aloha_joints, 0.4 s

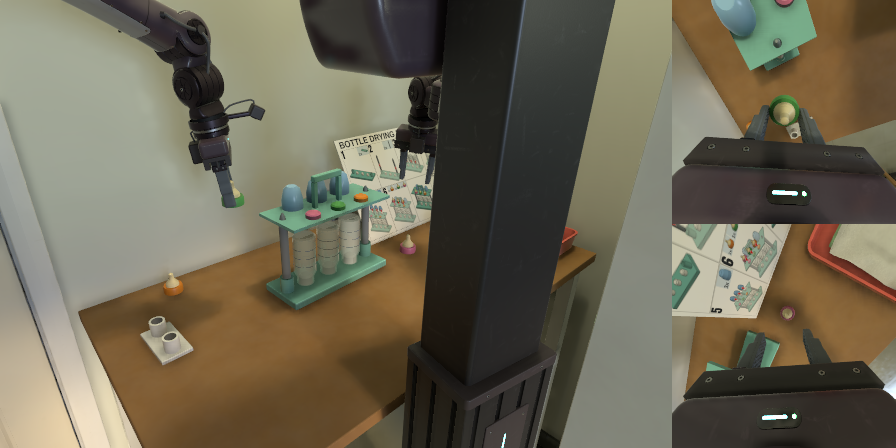R joints -16 -4 13 114 -8 -90 44, 389 -291 211, 13 -3 -99, -76 -64 -8, 53. L joints 87 53 -116 116 -59 -9 42, 367 184 260, -3 -13 -99, -96 29 -1, 42. Torso joints 943. Base. Camera -421 394 556, 79 -45 -41, -50 -87 -1
[1.515, 0.928, -2.029, 2.026, -1.025, -0.150, 0.732, 0.38, -0.275, -0.073, 0.235, 1.989, -0.135, -1.565, 0.765, 0.49, 0.943, 0.000, 0.000, 0.000]

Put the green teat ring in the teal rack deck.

[1.520, 0.812, -2.015, 2.052, -1.064, -0.143, 0.622, 0.28, -0.276, -0.073, 0.235, 1.990, -0.135, -1.565, 0.765, 0.49, 0.943, 0.000, 0.000, 0.000]
